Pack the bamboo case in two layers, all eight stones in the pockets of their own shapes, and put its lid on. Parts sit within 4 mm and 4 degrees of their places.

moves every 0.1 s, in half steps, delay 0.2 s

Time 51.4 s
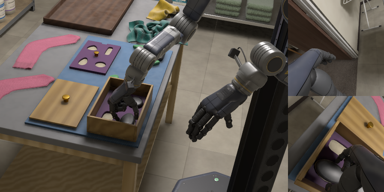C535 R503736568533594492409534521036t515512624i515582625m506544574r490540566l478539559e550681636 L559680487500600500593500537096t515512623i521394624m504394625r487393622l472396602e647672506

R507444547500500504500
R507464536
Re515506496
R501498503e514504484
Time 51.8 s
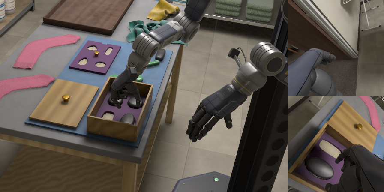C535 R504726575531595492408532522036t515512624i515582625m506544574r490540566l478539559e553682640 L559680487500600500593500537096t515512623i521394624m504394625r487393622l472396602e647672506

R507492523502500501500t500503500i500497500e533512495
R516480565502500505500t500508500i500492500m500500499r500501498l500500499
R524478595501500507500t500503500i500497500m500500501r500501500l501500500
R528482606501500507500t500499500i500501500
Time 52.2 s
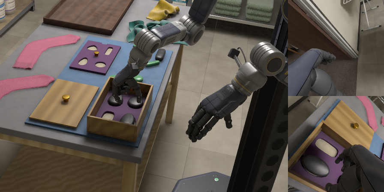C535 R506724581530595493407531522031t515515624i515578625m506544574r490540566l478539559e561685641 L559680487500600500593500537096t515512623i521394624m504394625r487393622l472396602e647672506

R530490606503500508500t500497500m500500501r500500501l500500501
R529496604503500508500
R530500602503500508500
R530500602503500508500
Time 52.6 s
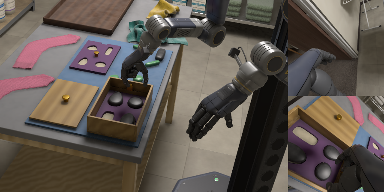C535 R512722604524597494406525522032t515514624i515579625m506544575r490541566l478539560e585688646 L559680488500600500593500537096t515512623i521394624m504394625r487393622l472396602e647671506

R529500604503498508500
R530500606503498508500
R530500606503500508500
R529500604503500508500
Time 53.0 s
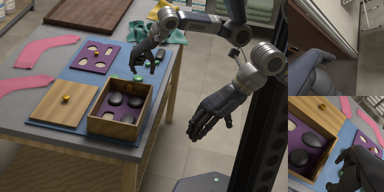C535 R518722626519598496404519522032t515514624i515579625m506544575r490541566l478539560e608684642 L559680487500600500593500537096t515512623i521394624m504394625r487393622l472396602e647671506

R529500604503500508500
R531500605503500508500e543476487
R531500605503500508500e536480508
R529500604503498508500e529482518
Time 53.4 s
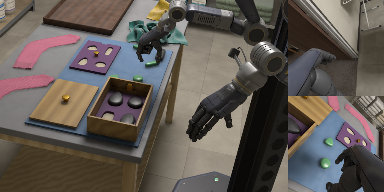C535 R524722649513599497403513522032t515514624i515579625m506544575r490541566l478539560e620678638 L559680487500600500593500537096t515512623i521394624m504394625r487393622l472396602e647671506

R528500606503498508500e517488510
R529504608501500507500
R530508606501502507500
R529512604503500508500
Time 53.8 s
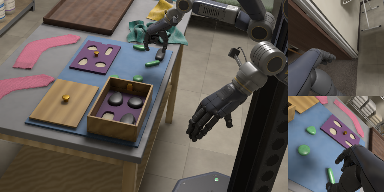C535 R530722672507600498403507521032t515514624i515579625m506544575r490541566l478539560e624675640 L559680488500600500593500537096t515512623i521394624m504394625r487393622l472396602e647671506

R528520597503500508500
R525530584501500507500
R518534561502500505500
R511534534
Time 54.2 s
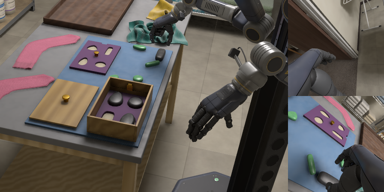C535 R536727692501600499402501522032t515514624i515579625m506544575r490541566l478539560e620677641 L559680488500600500593500537096t515512623i521394624m504394625r487393622l472396602e647671506

R505524513
hold
hold
R500500500
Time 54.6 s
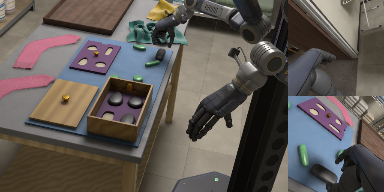C535 R537732697500600500402500522032t515514624i515579625m506544575r490541566l478539560e619678641 L559680488500600500593500537096t515512623i521394624m504394625r487393622l472396602e647671506

hold
R502508501
R502520501
R501532498
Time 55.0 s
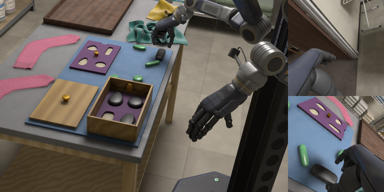C535 R537732697500600500402500522032t515514624i515579625m506544575r490541566l478539560e619678641 L559680488500600500593500537096t515512623i521394624m504394625r487393622l472396602e647671506

R501542498
R502544501t500509500i500492500
R502534501500498500500t500513500i500488500
R500522500t500512500i500489500
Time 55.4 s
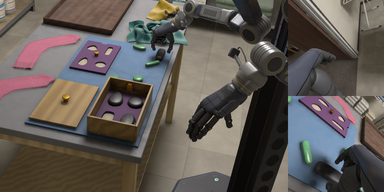C535 R537741697500600500402500522030t515515624i515578625m506544575r490541566l478539560e619678642 L559680488500600500593500537096t515512623i521394624m504394625r487393622l472396602e647671506

Rt500503499i500497499m500500499l501500499
Rt501508498i501492498m500500497r500500497l501500497
Rt501514496i502486496
Rt501515497i502485497m500500497r500500497l501500497
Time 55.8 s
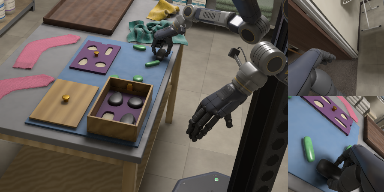C535 R537743696500600500402500521020t515522624i515572625m506544573r490541565l479539559e618679642 L559680487500600500593500537096t515512623i521394624m504394625r487393622l472396602e647671506

Rt501516496i502484496m500500497r500500497l501500498
Rm500500497l500500498
Rm500500497r500500497l500500498
Rm500500497r500500497l500500498
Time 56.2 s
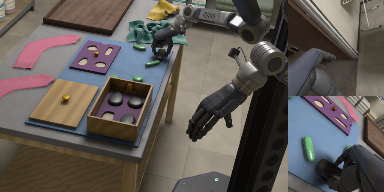C535 R537744696500600500402500521019t515523624i515571625m506544569r490540561l479539556e618679642 L559680488500600500593500537096t515512623i521394624m504394625r487393622l472396602e647671506

hold
R500500500m500500497r500501497l500501498
hold
hold
Rm500501498r499501499l500501499
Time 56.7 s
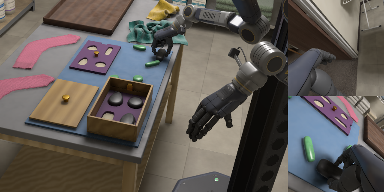C535 R537744696500600500402500521019t515523624i515571625m507544565r490541558l479540553e618679642 L559680488500600500593500537096t515512623i521394624m504394625r487393622l472396602e647671506

Re510494511
Re519490522
Rr500501499l500501499e521486525
R501492503e519488522
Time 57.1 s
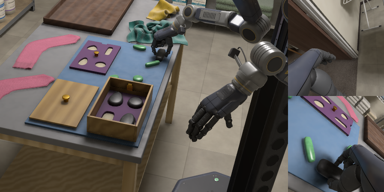C535 R537744696500600500402500521019t515523624i515571625m507545563r490542557l478541552e620678644 L559680488500600500593500537096t515512623i521394624m504394625r487393622l472396602e647671506

R500476500
R496454494
R493430481
R486420463
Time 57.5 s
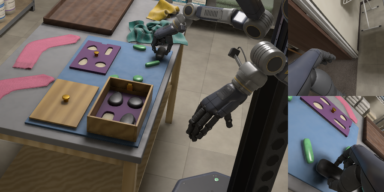C535 R537738696500600500402500521019t515523624i515571625m507545563r490542556l478542551e623676647 L559680488500600500593500537096t515512623i521394624m504394625r487393622l472396602e647671506

R477424441
R471440420
R465458409
R461474403
